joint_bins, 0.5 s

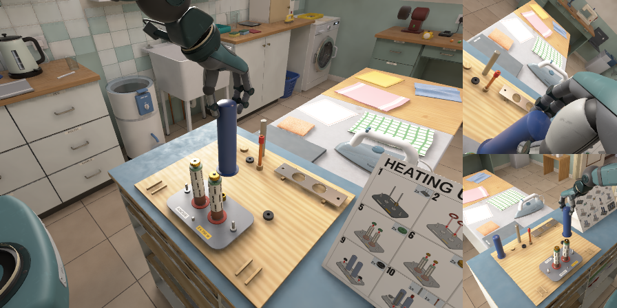R joints 7 -4 117 31 1, 521 -44 355, -3 1 -100, 99 -14 -3, 34, tips 16 22 124, 24 71 125, 6 71 125. Torso joints 709. Base. Camera 204 -392 592, 55 58 -60, 72 -69 -2

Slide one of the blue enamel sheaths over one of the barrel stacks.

124 143 122 140 132 52 128 128 128 128 128 128 128 128 128 128 128 128 128
